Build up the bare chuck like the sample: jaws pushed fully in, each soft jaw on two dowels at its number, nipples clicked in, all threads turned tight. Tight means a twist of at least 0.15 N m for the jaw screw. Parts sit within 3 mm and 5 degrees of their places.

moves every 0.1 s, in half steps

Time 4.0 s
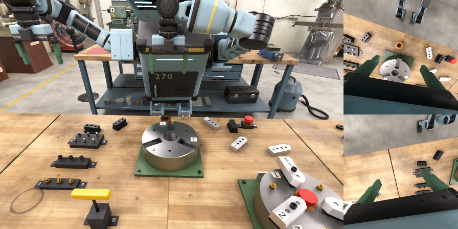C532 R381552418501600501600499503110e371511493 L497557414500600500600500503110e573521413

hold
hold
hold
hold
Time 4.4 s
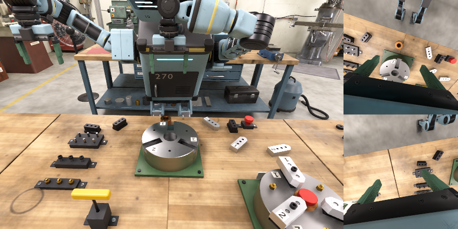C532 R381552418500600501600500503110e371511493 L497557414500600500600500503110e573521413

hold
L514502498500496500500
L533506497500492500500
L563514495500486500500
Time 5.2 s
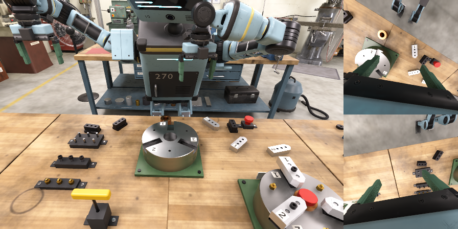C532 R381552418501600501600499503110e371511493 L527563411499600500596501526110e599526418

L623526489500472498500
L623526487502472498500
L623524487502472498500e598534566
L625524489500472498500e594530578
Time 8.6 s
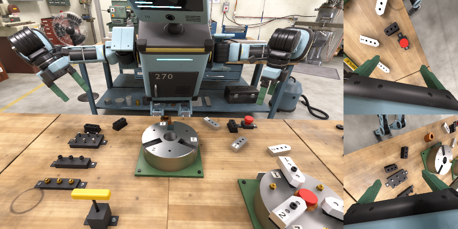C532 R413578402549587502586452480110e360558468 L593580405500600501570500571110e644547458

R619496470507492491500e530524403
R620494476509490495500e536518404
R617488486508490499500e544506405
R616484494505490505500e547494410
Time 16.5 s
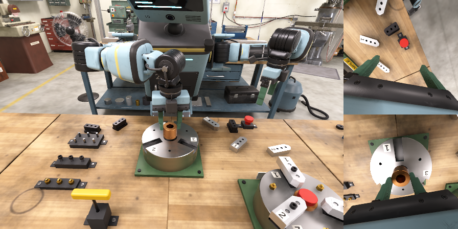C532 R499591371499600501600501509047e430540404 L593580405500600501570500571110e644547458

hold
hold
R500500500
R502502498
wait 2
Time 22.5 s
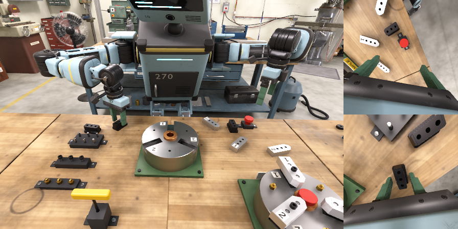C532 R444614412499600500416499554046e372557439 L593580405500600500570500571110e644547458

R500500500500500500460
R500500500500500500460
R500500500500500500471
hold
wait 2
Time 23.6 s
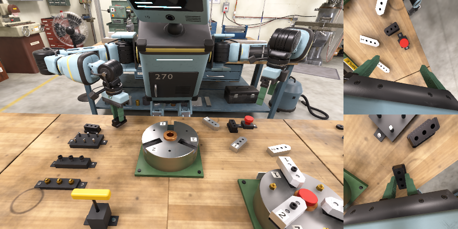C532 R444608412499600500416499554024e372554439 L593580405500600501570500571110e644547458

R549434495500486500500e537468453
R590458488500476500500e568476417
R611474487500470500500e590482406
R617478486500468498500e599482413
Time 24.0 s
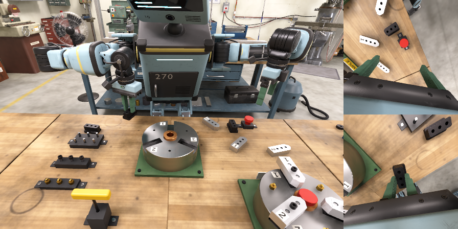C532 R460598410498600500408498540023e385548424 L593580405500600501570500571110e644547458

R617482488500468498500e604480424
R615482488500470498500e608484434
R615480486498470498500e606486446
R611484487498470500500e607486456
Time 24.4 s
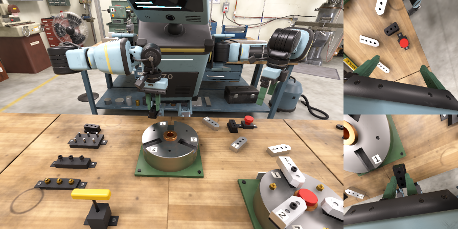C532 R485594407499600500402499517024e409544409 L593580405500600501570500571110e644547458

R592504491498474500500e587496470
R566526493500482500500
R533530495500490498500
R508528497
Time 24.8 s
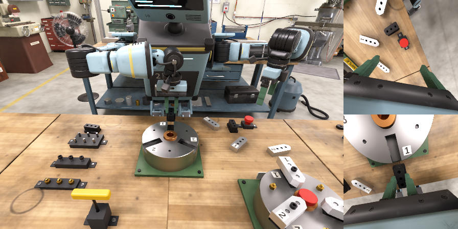C532 R501598406498600500400498503024e424546404 L593580405500600501570500571110e644546458

R498514500
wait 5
R500498500
hold
hold
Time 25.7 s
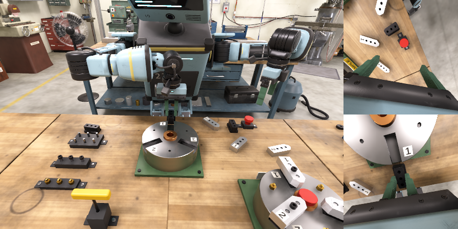C532 R501600406499600500400499503024e424547404 L593580405500600500570500571110e645546458

R498494498498500500500
R499492496
R501492496498500500500
R500496498
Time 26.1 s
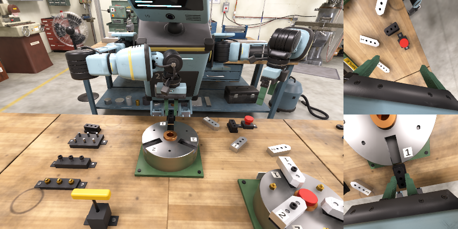C532 R500599405499600498400499503024e423547404 L593580405500600500570500571110e645546458

R501498496
R499498492
R499498490
R499498490
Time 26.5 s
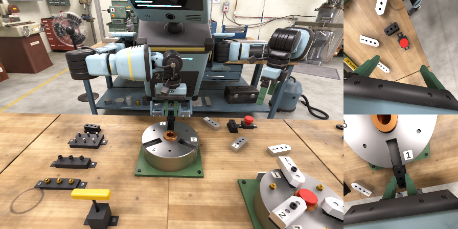C532 R500599403499600498400499503024e423547404 L593580405500600501570500571110e645546458

hold
hold
hold
R500498488
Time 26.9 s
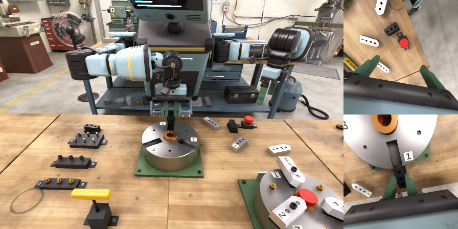C532 R500599403499600498400499503024e423547404 L593580405500600501570500571110e645546458

R499498476
R499498464
R498496457
R498496457
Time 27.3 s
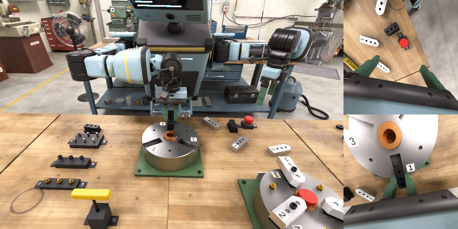C532 R500599394499600499400499503024e423548404 L593580405500600501570500571110e644546458

R500498460
R498498467
R497498475
R500498486
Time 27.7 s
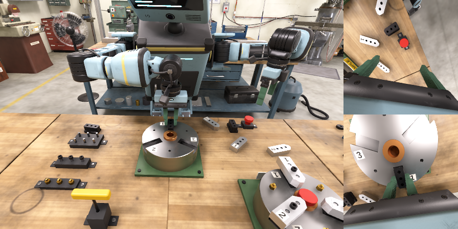C532 R500599388499600499400499502024e424548404 L593580405500600500570500571110e645546458

hold
hold
hold
R500500498498500500510 L497512506500502500460
R498498498 L492526511500502500460
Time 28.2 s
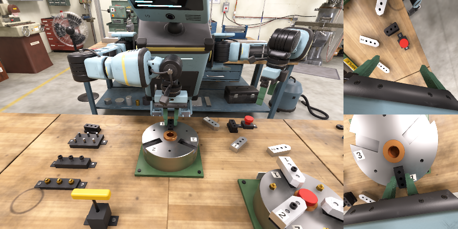C532 R500599387499600498400499503032e425548404 L593581405500600500571500571110e645546459

R498486500e498482502 L487548522500502500460
R492472501500502500500e494478503 L479568531500504500500
R459466506500512500500e462484511 L482578530500506500500
R419466513500520500500e422488523 L487578520500504500462
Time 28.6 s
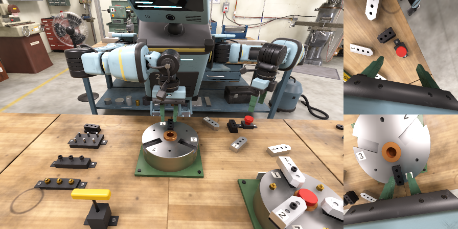C532 R496594388499600498400499507034e421545405 L589595411500600500572500569081e646551462

R393470517502526498500e404488535 L490560511
R380474520502530500500e392490548 L495538505
R376474519500532500500e393492558 L500518502
R376476519502532500500e398498566
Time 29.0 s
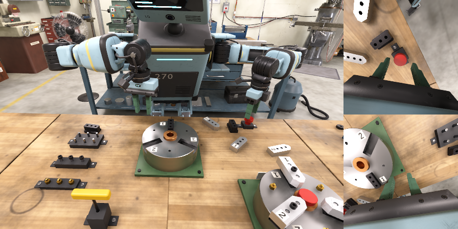C532 R474588391499600498403500525034e398543415 L588604413500600501573500568058e647553463

R374474519502532500500e405498574
R374476521502532500500e412500581
R374474521502532502500
R376474519502532502500
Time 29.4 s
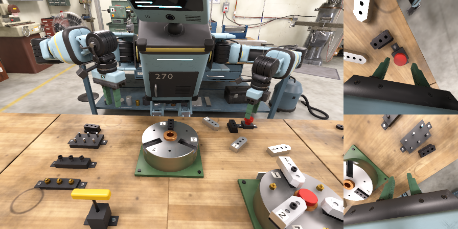C532 R443582396499600499414500551034e377543433 L588604413500600500573500568058e647553463

R384478518502530500500
R399484516502524500500
R434498511502516502500
R467512503502508502500
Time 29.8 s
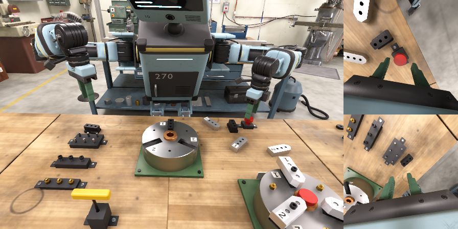C532 R422579399500600500425500566034e367546448 L588604413500600500573500568058e647553463

R488514500
R498506500500502500500
hold
hold
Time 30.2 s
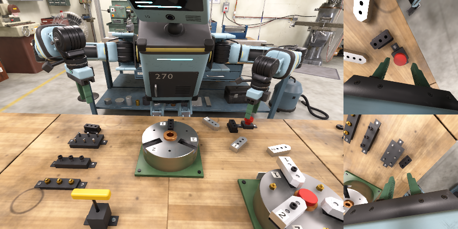C532 R421580399499600500426499567034e366547449 L588604413500600500573500568058e647553463

L498512500
L498522500500500502500
L498526500
L498524500
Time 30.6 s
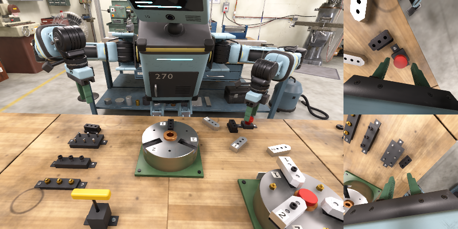C532 R421580399499600500426499567034e366547449 L588608413499600500573500569058e647555463

L498516500
hold
hold
L500498500500500500460
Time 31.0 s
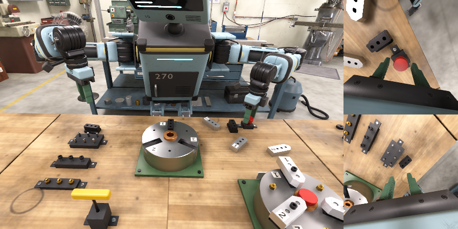C532 R421580399499600500426499567034e366547449 L588610413499600500573501568058e647555463

L500498500500500500460
L500500500500500500460
L500500500500500500460
hold
hold
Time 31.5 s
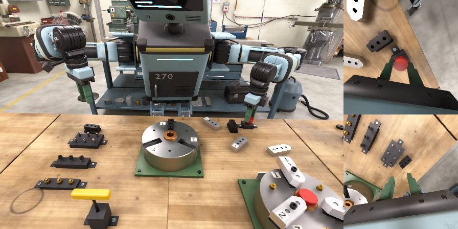C532 R421580399499600500426499567034e366547449 L588610413499600500573501568037e647555463

L500486500
L498468500
L493440495
L479422489
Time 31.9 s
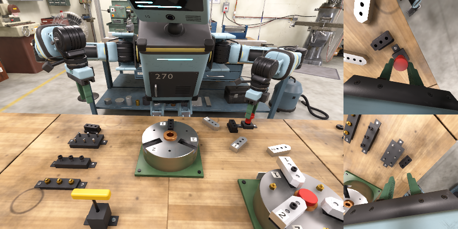C532 R421580399499600500426499567034e366547449 L587603412499600500573501568037e646553462

L441438472e470470429
L403468454e450470396
L386482446
L384484445
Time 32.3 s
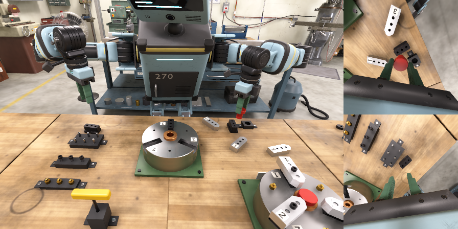C532 R421580399499600500426499567034e366547449 L569594404500600501573500568037e636548442

L386484446498500502500
L388484448
L388484448e404478424
L386484446
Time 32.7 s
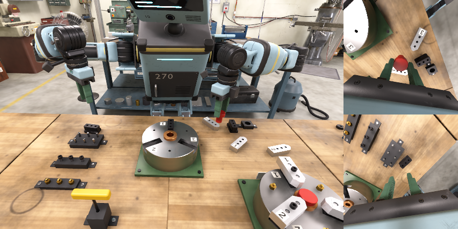C532 R421580399499600500426499567034e366547449 L544590392499600501573500569037e615544422

L387484444
L386484446
L388484446
L390484446
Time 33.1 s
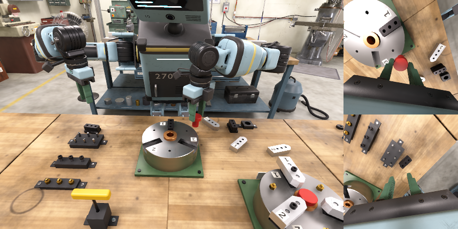C532 R421580399499600500426499567034e366547449 L519587380499600501573500569037e590542410

L398486451
L413488458
L444502470
L474514484
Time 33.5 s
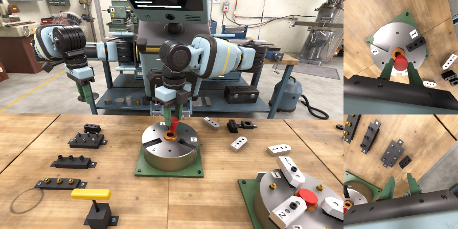C532 R421580399499600500426499567034e366547449 L500585372499600500573500568037e568541407

L495514493
L501504496500500500500
hold
L500498500
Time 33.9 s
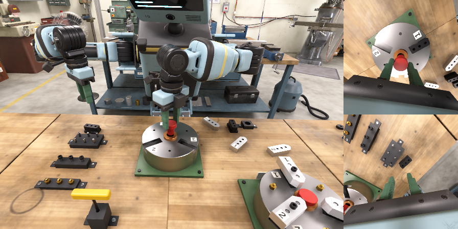C532 R421580399499600500426499567034e366547449 L499587371499600500573501569037e567542407

hold
hold
hold
hold
L500502502
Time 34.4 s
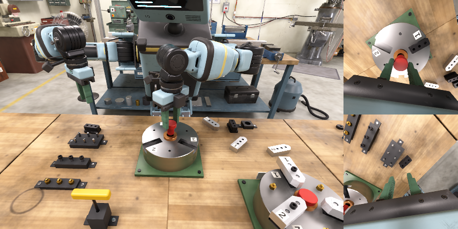C532 R421580399499600500426499567034e366547449 L499587371499600500573501568037e567542407

L498506502
hold
hold
L500502500
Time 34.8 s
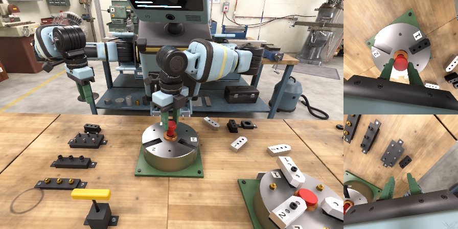C532 R421580399499600500426499567034e366547449 L499588371499600500573501568037e567542407

L500508502
L502510500
L502510500
hold
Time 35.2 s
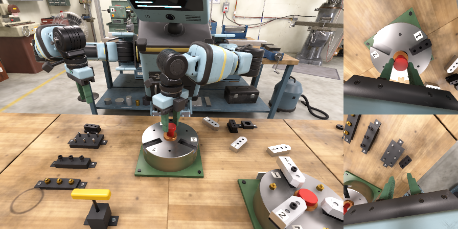C532 R421580399499600500426499567034e366547449 L499591371499600500573501568037e567543407

hold
hold
L500508500
L500518500
L500522500
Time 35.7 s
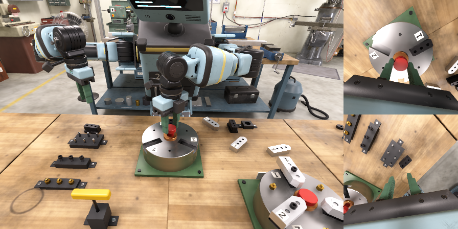C532 R421580399499600500426499567034e366547449 L499592371499600500573501568037e567545406

L500520500
L500514500
L500508500
L500504500
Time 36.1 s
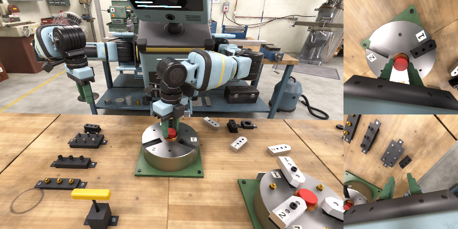C532 R421580399499600500426499567034e366547449 L499596371499600500573501568037e568546406

hold
hold
L500500500500500500511
hold
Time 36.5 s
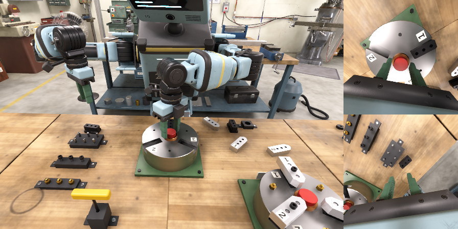C532 R421580399499600500426499567034e366547449 L499596371499600500573501569047e568547406

hold
hold
L500494502
L500482502
L513472506500504500500
